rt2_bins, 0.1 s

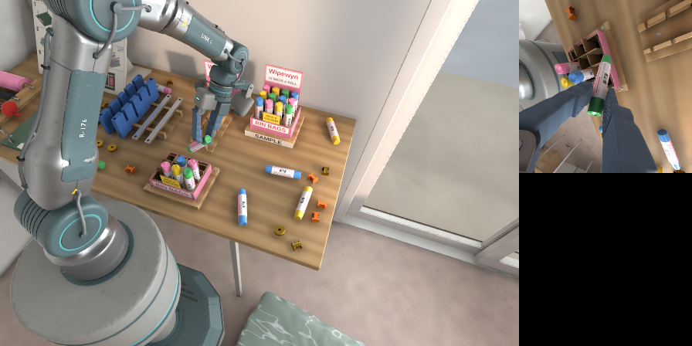R 421 -117 145, -42 17 -89, 69 -58 -43, 22. Base. Camera -124 -458 827, 57 18 -80, 33 -94 2

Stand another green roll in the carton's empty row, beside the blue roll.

0 126 133 132 109 133 128 199 128 128 128
